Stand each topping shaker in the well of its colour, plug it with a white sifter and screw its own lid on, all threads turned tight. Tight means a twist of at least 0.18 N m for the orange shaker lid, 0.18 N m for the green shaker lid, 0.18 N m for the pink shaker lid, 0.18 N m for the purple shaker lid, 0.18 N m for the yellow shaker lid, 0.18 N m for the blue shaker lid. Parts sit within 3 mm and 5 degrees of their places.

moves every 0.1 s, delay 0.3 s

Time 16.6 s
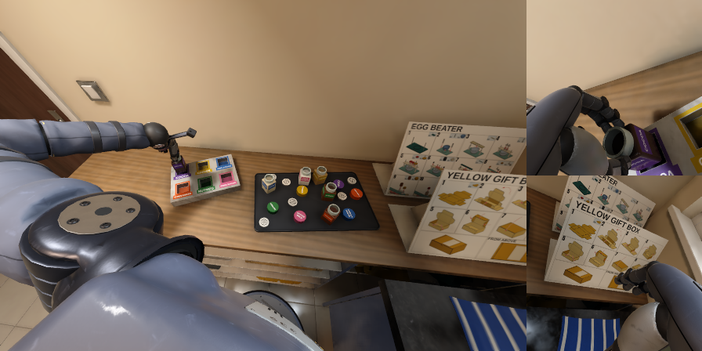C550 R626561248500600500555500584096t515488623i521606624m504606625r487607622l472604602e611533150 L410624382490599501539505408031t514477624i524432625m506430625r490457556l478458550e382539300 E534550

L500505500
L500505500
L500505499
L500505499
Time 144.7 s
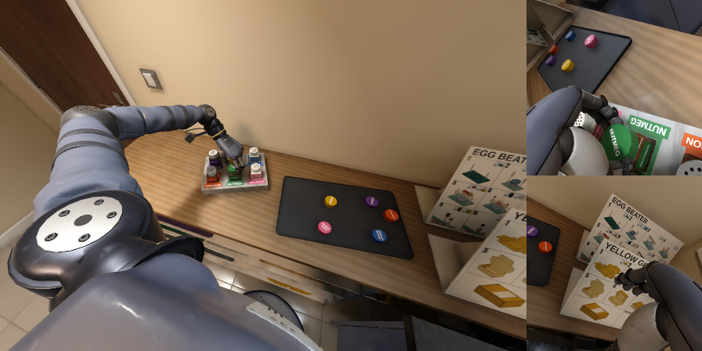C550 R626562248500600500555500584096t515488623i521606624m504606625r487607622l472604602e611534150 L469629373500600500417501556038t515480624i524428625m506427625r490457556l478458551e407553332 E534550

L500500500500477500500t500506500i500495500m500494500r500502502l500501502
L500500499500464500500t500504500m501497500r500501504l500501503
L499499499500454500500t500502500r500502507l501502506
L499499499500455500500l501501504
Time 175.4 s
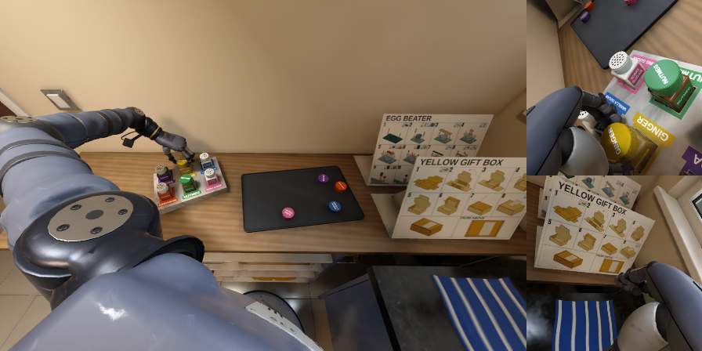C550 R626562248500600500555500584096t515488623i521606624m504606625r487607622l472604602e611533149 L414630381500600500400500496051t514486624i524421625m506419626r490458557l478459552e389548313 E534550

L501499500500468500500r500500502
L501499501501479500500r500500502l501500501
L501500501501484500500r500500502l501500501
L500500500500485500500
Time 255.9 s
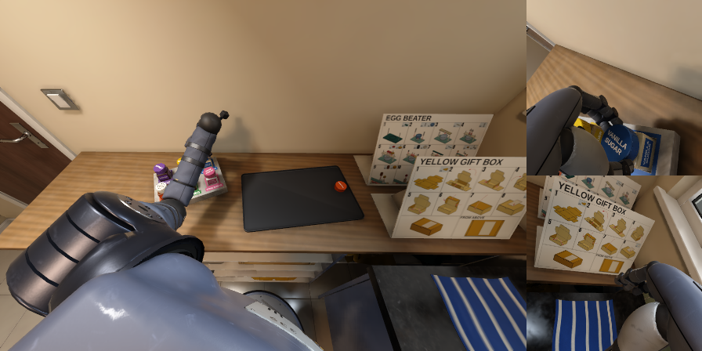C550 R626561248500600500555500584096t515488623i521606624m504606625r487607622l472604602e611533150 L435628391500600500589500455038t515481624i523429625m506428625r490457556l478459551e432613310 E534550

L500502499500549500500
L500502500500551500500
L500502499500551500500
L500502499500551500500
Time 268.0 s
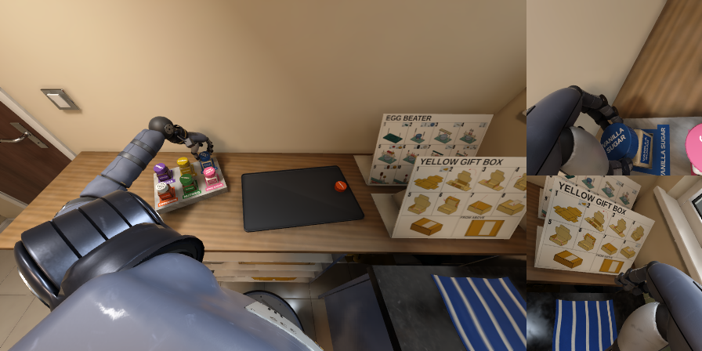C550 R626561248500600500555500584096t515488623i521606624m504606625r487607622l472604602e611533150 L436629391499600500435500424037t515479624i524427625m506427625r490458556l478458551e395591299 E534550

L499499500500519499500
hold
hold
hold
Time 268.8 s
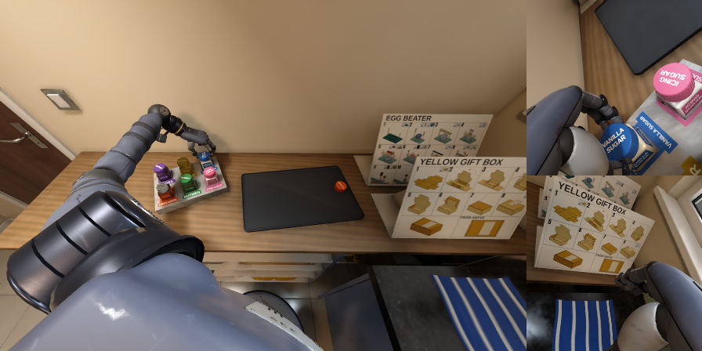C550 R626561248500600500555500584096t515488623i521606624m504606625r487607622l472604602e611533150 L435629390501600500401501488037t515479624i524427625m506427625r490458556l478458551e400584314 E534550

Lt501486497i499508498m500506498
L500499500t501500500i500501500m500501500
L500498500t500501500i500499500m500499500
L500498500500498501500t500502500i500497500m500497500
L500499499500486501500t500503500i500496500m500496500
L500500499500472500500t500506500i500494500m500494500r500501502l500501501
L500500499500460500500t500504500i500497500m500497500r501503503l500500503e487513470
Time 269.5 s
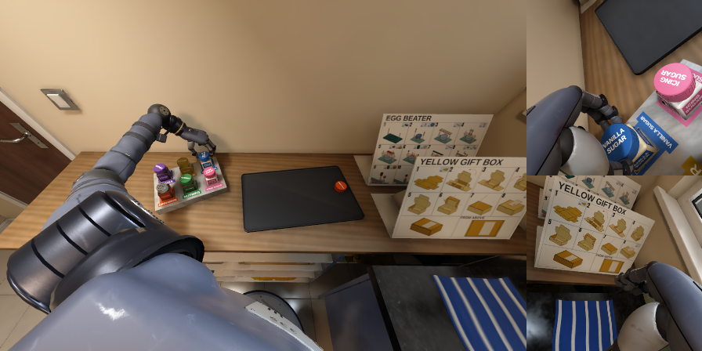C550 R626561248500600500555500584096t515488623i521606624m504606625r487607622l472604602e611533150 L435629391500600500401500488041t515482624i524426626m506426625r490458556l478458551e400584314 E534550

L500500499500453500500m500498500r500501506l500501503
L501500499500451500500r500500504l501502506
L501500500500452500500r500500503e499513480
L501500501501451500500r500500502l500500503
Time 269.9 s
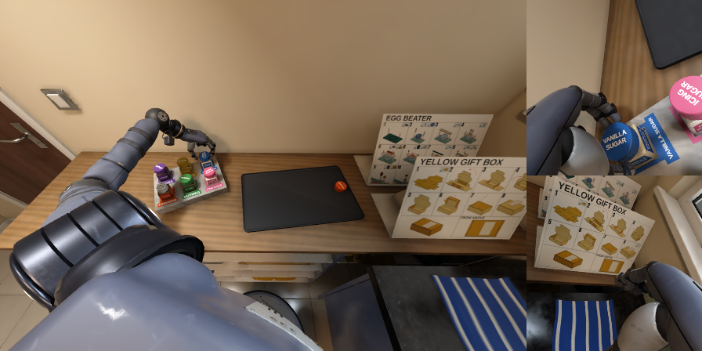C550 R626561248500600500555500584096t515488623i521606624m504606625r487607622l472604602e611533150 L436629391499600500413499451051t515486624i524420625m506420625r490459558l478459552e395587305 E534550

L501500501500450500500r500500502l500500502
L501500501500450500500r500500502
L500500501500449500500r500500502
L500501501500449501500r500500502
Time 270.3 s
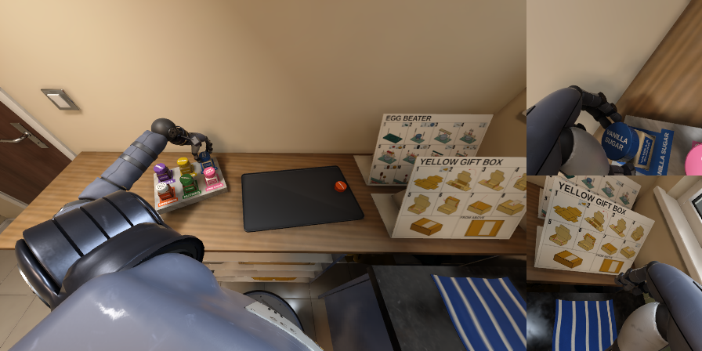C550 R626561248500600500555500584096t515488623i521606624m504606625r487607622l472604602e611533150 L436629390500600500468500405051t515487624i524420625m506420625r490460563l478461558e395593296 E534550

L501501501499449501500
L500500501499449500500
L500500501499452501500
L501500500499469501500
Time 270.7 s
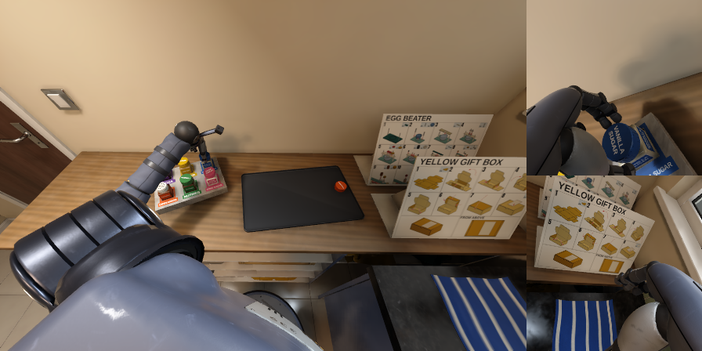C550 R626561248500600500555500584096t515488623i521606624m504606625r487607622l472604602e611533150 L436629391501600501543500410051t515487624i524420625m506420625r490460565l478461559e405602301 E534550

L501500499499488501500
hold
hold
hold
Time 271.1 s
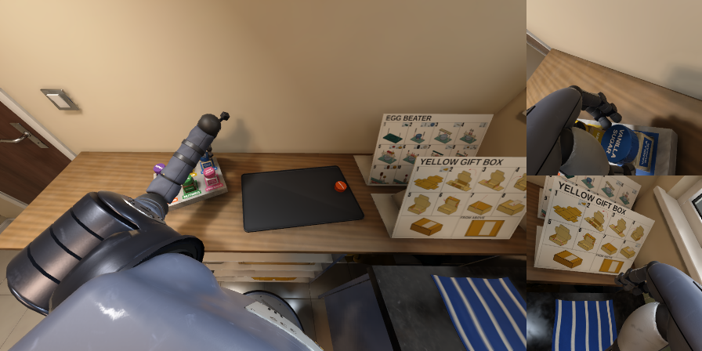C550 R626562248500600500555500584096t515488623i521606624m504606625r487607622l472604602e610533149 L436629391500600501589500454051t515487624i524420625m506420625r490460566l478461559e421607311 E534550

hold
L501501501
hold
hold
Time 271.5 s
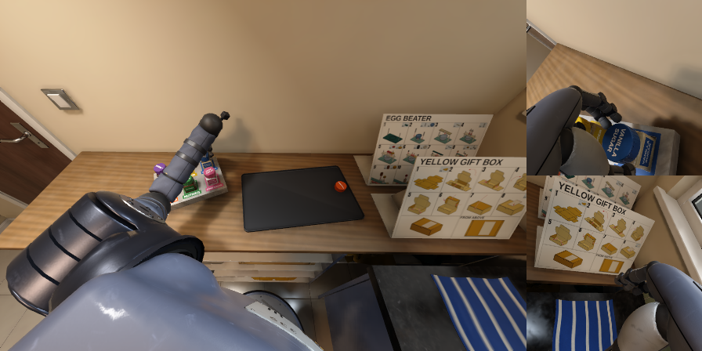C550 R626561248500600500555500584096t515488623i521606624m504606625r487607622l472604602e611533150 L436629391500600500590500456051t515487624i524420625m506420625r490460566l478461559e422607312 E534550

hold
Lt500495500i500505500m500505500
hold
Lt500495500i500505500m500505500
Lt500496500i500505500m500505500
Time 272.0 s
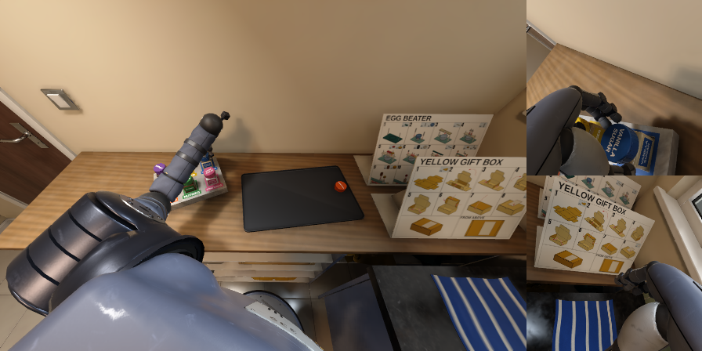C550 R626561248500600500555500584096t515488623i521606624m504606625r487607622l472604602e611533150 L436629391500600500590500455051t515487624i524420625m506420625r490460566l478461559e422607312 E534550

Lt500496500i500505500m500499500
Lt500497500i499502500m500501500
Lt501486497i499506498m500506498r500500498l501500499
Lt502479495i498510497m500510497r500500497l501500497
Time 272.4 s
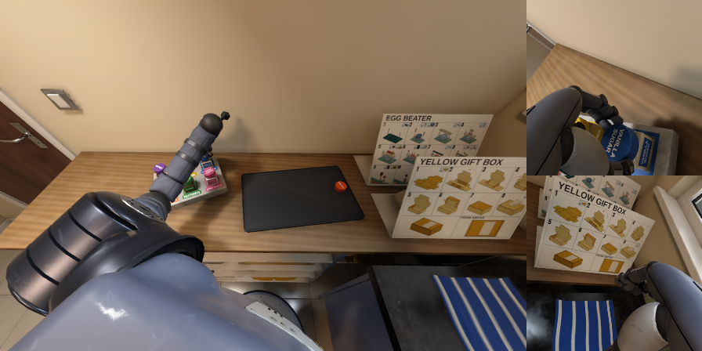C550 R626561248500600500555500584096t515488623i521606624m504606625r487607622l472604602e611533150 L436629391500600500590500455041t515482625i524426626m506426625r490460566l478461559e422607312 E534550

L500500500500506499500t501483496i499509498m500508498
L499500500500518499500t501482496i499510498m500509498r500500497l501500497
L499500499500531500500r500500497
L499500498500541500500l500499498
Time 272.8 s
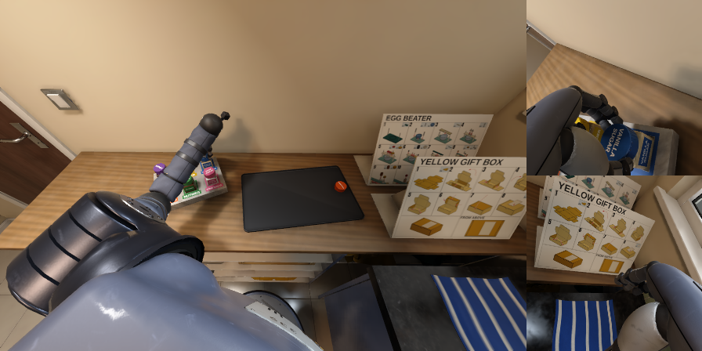C550 R626561248500600500555500584096t515488623i521606624m504606625r487607622l472604602e611533150 L436629391500600500589500454038t515479624i524427625m506426625r490460563l479461557e422607312 E534550

L499500499500546499500t501479495i498511498m500510497r500500497l500500498
L499500499500548499500t501476494i498513498m500511497l500500498
L499500499501548499500t501473492i498514497m500513496r500499497l500499498
L499501499501547500500l500499498
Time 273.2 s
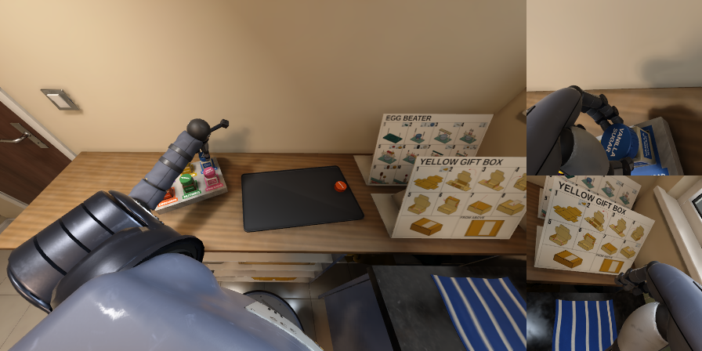C550 R626561248500600500555500584096t515488623i521606624m504606625r487607622l472604602e611533150 L436629391500600499555500417038t516479624i524427625m506426625r490460560l479460555e411604305 E534550

L499501499500547500500
L499501499500548499500r500499499l500499499
L499500500500543499500
L499500500500532499500
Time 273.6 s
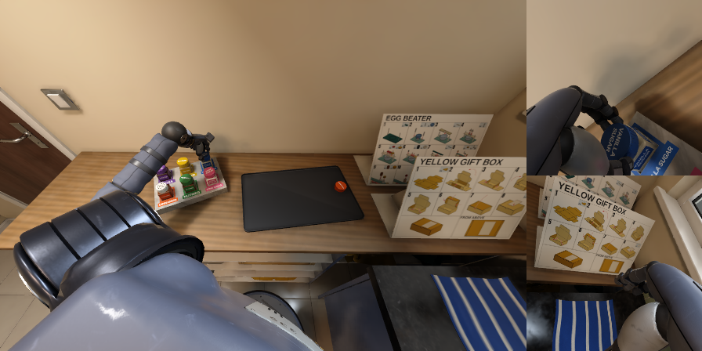C550 R626561248500600500555500584096t515488623i521606624m504606625r487607622l472604602e611533150 L436629390500600500486500401037t516479624i524427625m506426625r490459557l478459552e397596296 E534550

L499500500500524500500r499499499
L499500500500521500500
L499500500500517500500
L499500500500512500500
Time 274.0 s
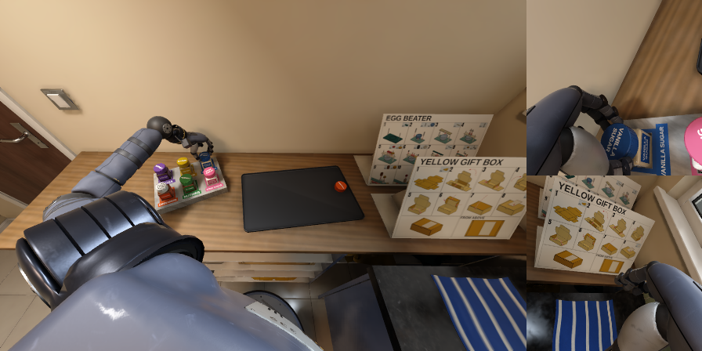C550 R626561248500600500555500584096t515488623i521606624m504606625r487607622l472604602e611533150 L436629390501600500435500424037t516479624i524427625m505426625r490458557l478458551e392587298 E534550

L499500500500509500500t500475492r500499500
L499500500500507500500
L499500500500506500500
L499500500500507500500
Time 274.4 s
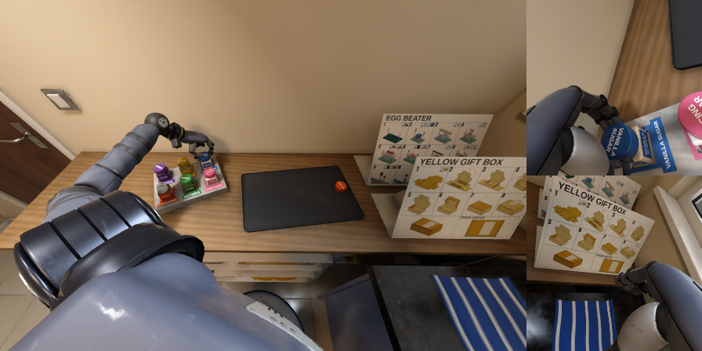C550 R626561248500600500555500584096t515488623i521606624m504606625r487607622l472604602e611533150 L436629390500600500419501441037t516478624i524427625m505426625r490458556l478458551e393586302 E534550

L500500500500498500500
Lt498475493
hold
hold
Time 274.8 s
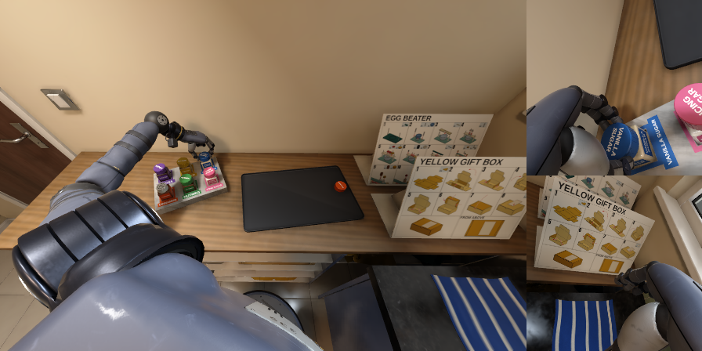C550 R626561248500600500555500584096t515488623i521606624m504606625r487607622l472604602e610533150 L435629390501600501415501448037t517479624i524427625m505426625r490457556l478458551e394585304 E534550

hold
Lt499486497i499508498m500507498
Lt500499500i500501500m500501500
Lt500501500i500498500m500499500
Lt500502500i500497500m500497500
Lt500503500i500496500m500496500
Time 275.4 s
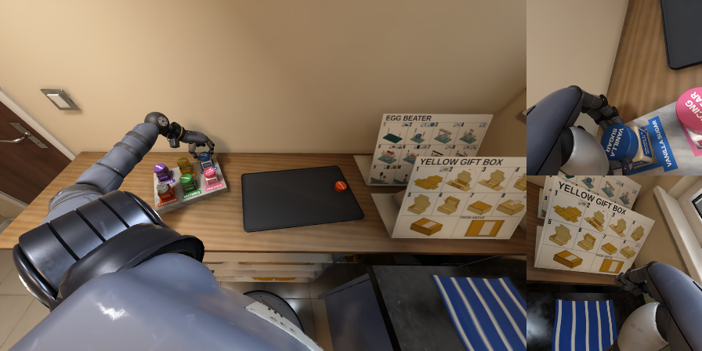C550 R626561248500600500555500584096t515488623i521606624m504606625r487607622l472604602e611533150 L436629390501600501417501444038t515480624i524427625m505426625r490457556l478458551e393585303 E534550

Lt500507500i500494500m500493500r500501502l500501501
L500499500l501502503
Lm501498500r500502506l501503504
Lr500501504l501501505
hold
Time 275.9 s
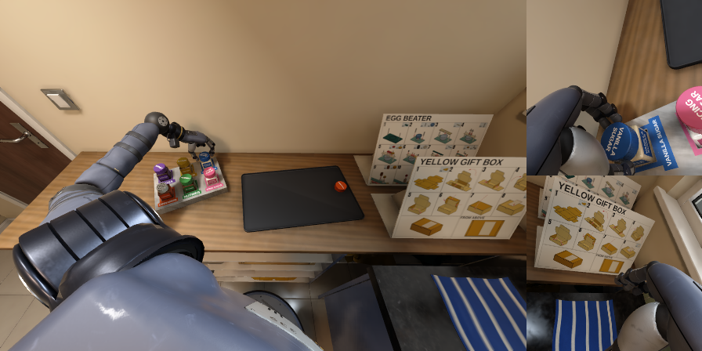C550 R626561248500600500555500584096t515488623i521606624m504606625r487607622l472604602e611533150 L436630390501600501417501445050t516485624i524421625m505419625r490458557l478459552e393585303 E534550

Lr500500502l500500503
Lt499500500r500500502
L501495499500499500500r500500502l500500502
L502484499500498500500r500500502
L509475498500496500500r500500502
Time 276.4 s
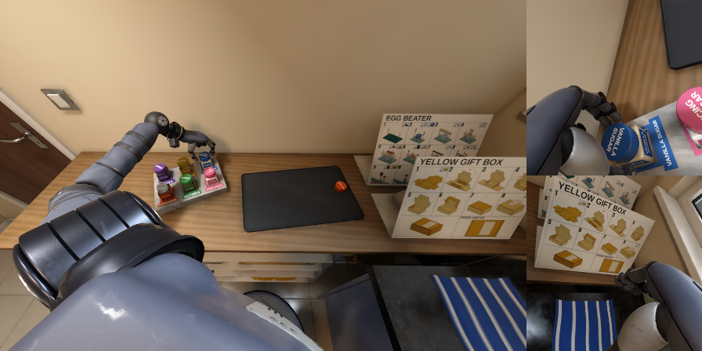C550 R626561248500600500555500584096t515488623i521606624m504606625r487607622l472604602e611533150 L436629390501600501417501445054t516488624i524419625m506419625r490459562l479461557e393585303 E534550

L522470496500493500500
L538473493500491500500r500501501
L553485490500490500500
L562498489500490500500
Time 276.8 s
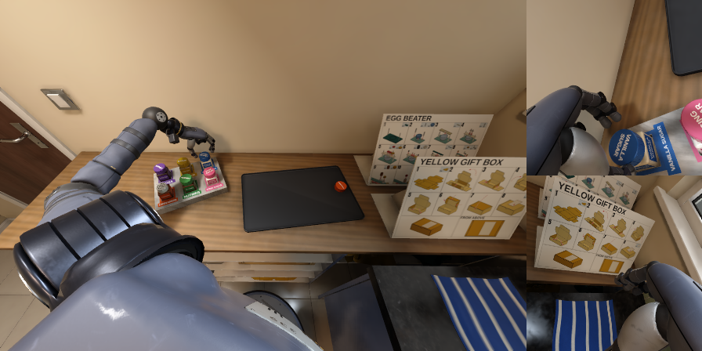C550 R626561248500600500555500584096t515488623i521606624m504606625r487607622l472604602e611533150 L437623390501600501419501442054t515488624i524419625m506419625r490459565l478461559e392583303 E534550

L564506489499490500500
L563510488499490499500e523513521
L563511488500491499500e535529520
L565512488500491499500
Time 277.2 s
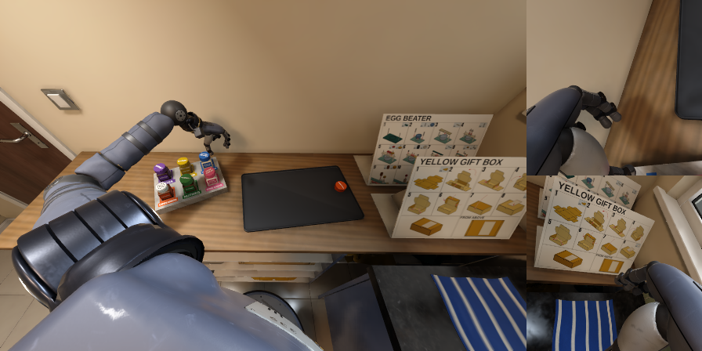C550 R626561248500600500555500584096t515488623i521606624m504606625r487607622l472604602e611533150 L459616386500600501428500431054t515488624i524419625m506419625r490460566l478461559e393580308 E534550

L565511489500490499500
L565510489500490500500
L564511488501490500500
L564511488501491500500
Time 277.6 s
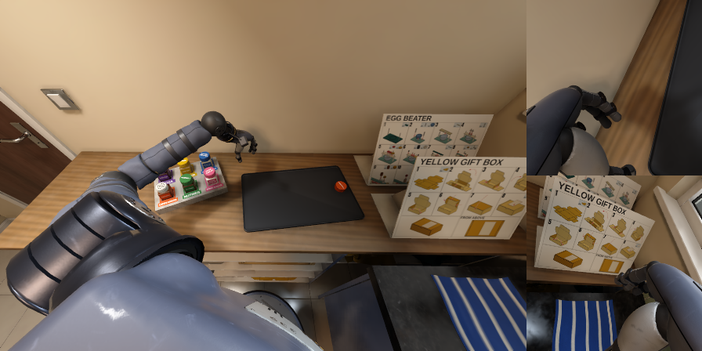C550 R626561248500600500555500584096t515488623i521606624m504606625r487607622l472604602e611533150 L487621381500600500439500421054t515488624i524419625m506419625r490460566l478461559e408590317 E534550

L563511488500491500500
L563511488500490500500
L563511488500490500500
L563511488500491500500
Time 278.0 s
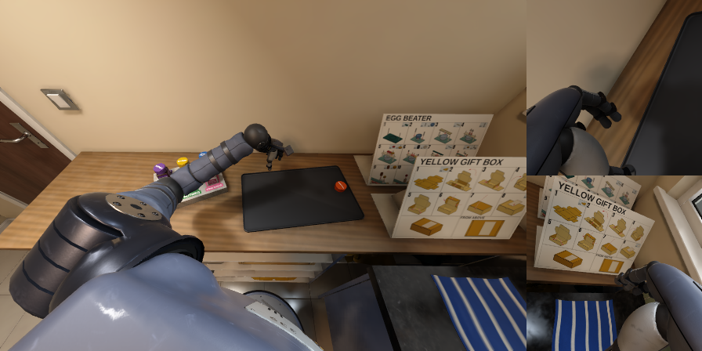C550 R626561248500600500555500584096t515488623i521606624m504606625r487607622l472604602e611533150 L515626376500600500451500413054t515488624i524419625m506419625r490460566l478461559e434603323 E534550

L563511488501491500500
L563511488501491500500
L563511488500491500500
L559512489500490500500
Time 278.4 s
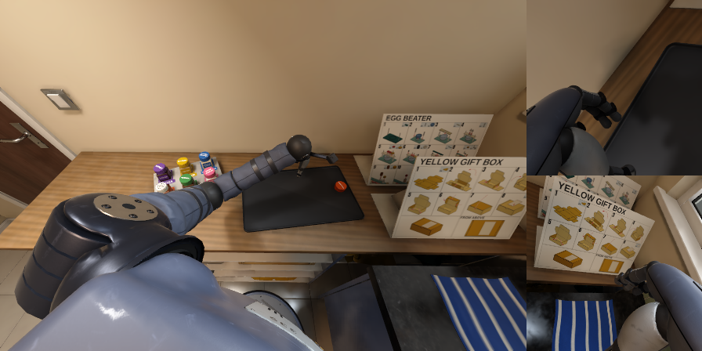C550 R626561248500600500555500584096t515488623i521606624m504606625r487607622l472604602e611533150 L543631371500600499465499406054t515488624i524419625m506419625r490460566l478461559e462608322 E534550

L551513490501490499500e550479491
L540512492501492499500e537476498
L526512496500493499500e527478500
L514510498500495499500e517486499
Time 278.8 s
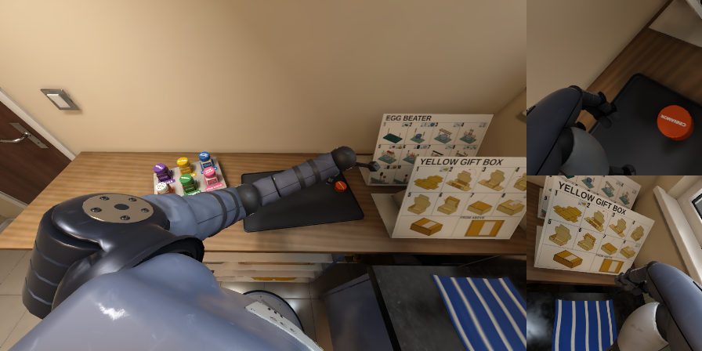C550 R626561248500600500555500584096t515488623i521606624m504606625r487607622l472604602e611533150 L571636366499600499479499402054t515488624i524419625m506419625r490460566l478461559e490603317 E534550

hold
hold
L499500500
hold
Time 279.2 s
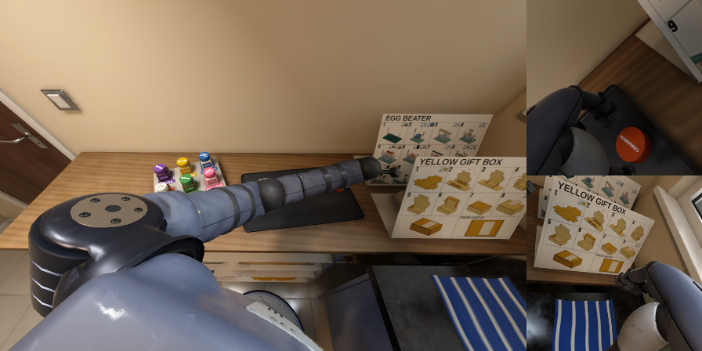C550 R626562248500600500555500584096t515488623i521606624m504606625r487607622l472604602e610533150 L584641364500600500489500401054t515488624i524419625m506419625r490460566l478461559e503595316 E534550

L500503501
L501508501
L501511500499499500500e502497501
L500512500e501497503
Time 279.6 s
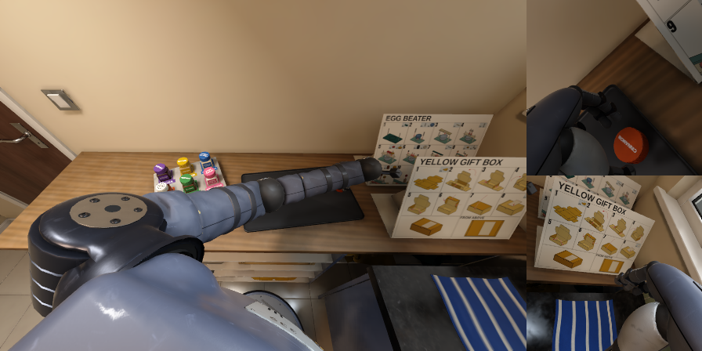C550 R626562248500600500555500584096t515488623i521606624m504606625r487607622l472604602e610533150 L584641363500600500489500401054t515488624i524419625m506419625r490460566l478461559e503595316 E534550

L499511501500500500500e500498502
L500510501e500498501
L500506500e500498502
L500502500
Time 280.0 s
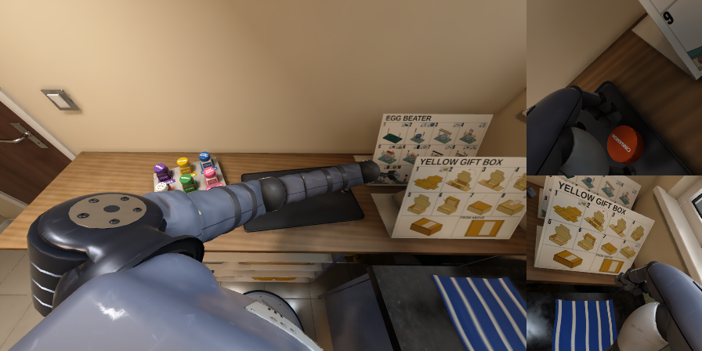C550 R626561248500600500555500584096t515488623i521606624m504606625r487607622l472604602e610533150 L585645364500600499490499400054t515488624i524419625m506419625r490460566l478461559e504594316 E534550

hold
hold
hold
hold
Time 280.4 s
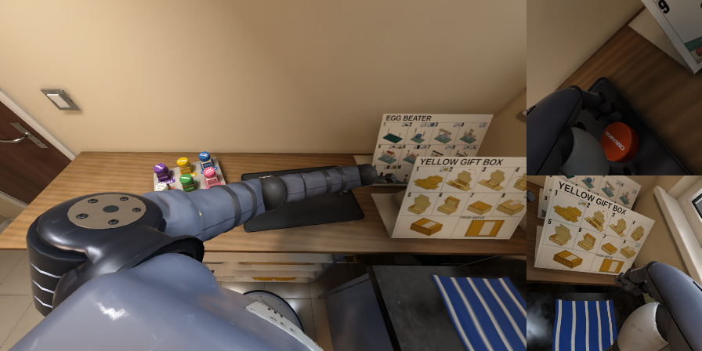C550 R626561248500600500555500584096t515488623i521606624m504606625r487607622l472604602e611533150 L585648364500600500490500401054t515488624i524419625m506419625r490460566l478461559e504593317 E534550

hold
L499499499
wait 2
L500500500
hold
Lt500496500i500504500m500503500
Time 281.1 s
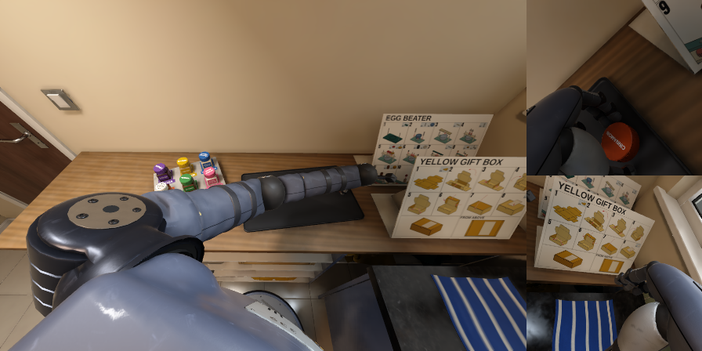C550 R626561248500600500555500584096t515488623i521606624m504606625r487607622l472604602e611533150 L585648364500600500490500401054t515488624i524419625m506419625r490460566l478461559e504593317 E534550

Lt500495500i500505500m500505500
Lt500495500i500505500
Lt500496500i500505500m500505500
Lt500496500i500505500m500505500
Li500505500m500505500
Lt501500500i499501500m501500500
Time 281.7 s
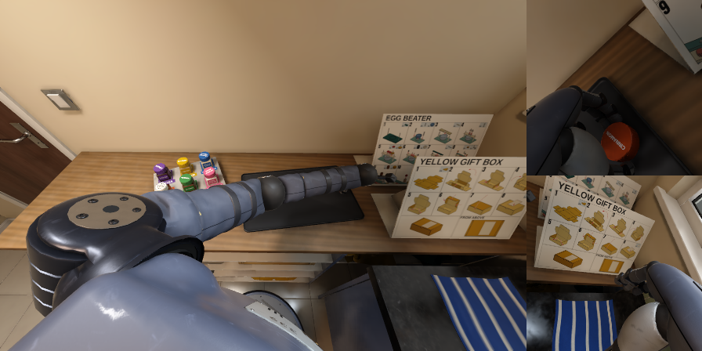C550 R626561248500600500555500584096t515488623i521606624m504606625r487607622l472604602e611533150 L585648364500600500490500401045t515484624i524423625m506423625r490460566l478461559e504593317 E534550

Lt501490499i499504499m500503499r500499499l501500499
Lt502478495i499509498m500508497r500500497l501500497
Lt502471492i499514497m499513496
L499499500r500500497
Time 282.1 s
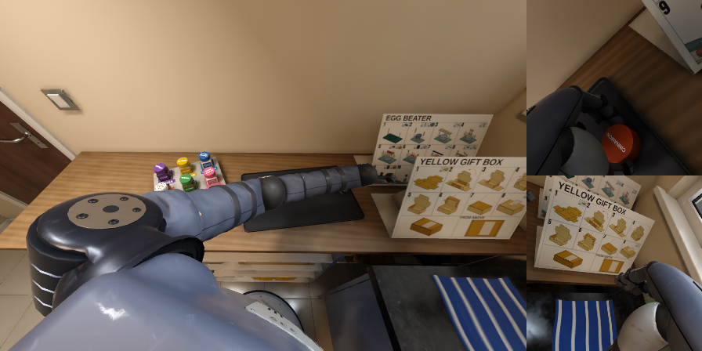C550 R626561248500600500555500584096t515488623i521606624m504606625r487607622l472604602e611533150 L585648364500600500490500401041t515483624i524427626m506427625r490460566l478461559e504593317 E534550

L492494500500498500500t502473492i498516496m499515495r500500497l501500498
L483489499500494500500l501500498e484501512
L470487498500490500500r500500497l500500498e475505516
L458487497500487500500l500500498e468511514
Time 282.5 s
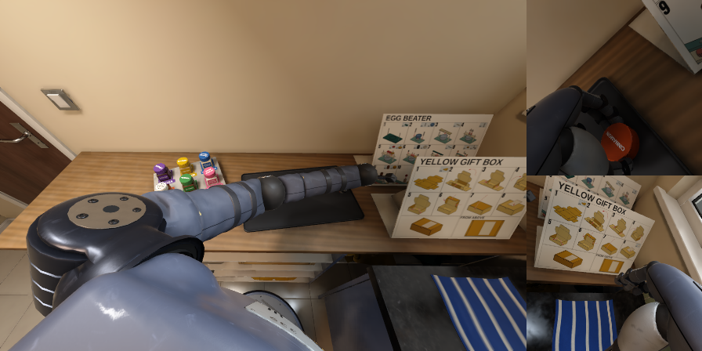C550 R626561248500600500555500584096t515488623i521606624m504606625r487607622l472604602e610533150 L584648364500600500490500401037t515479624i524427625m506427625r490460563l479461557e503593317 E534550

L447489496499485500500r500499497l500500498
L440489495499484501500
L436490495500484501500m500514496r500499498l500499498
L436490495500484501500
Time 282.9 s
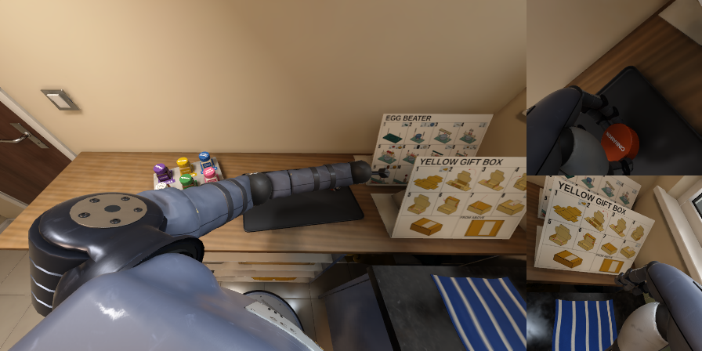C550 R626562248500600500555500584096t515488623i521606624m504606625r487607622l472604602e610533150 L572643363500600500504500400037t515480624i524428625m506427625r490460560l479461554e493596323 E534550

L442491496499485501500e460508504
L449492496499487501500r499499499l500499499e464504504
L452492497500488500500e459480523
L446492496500486500500e451451541
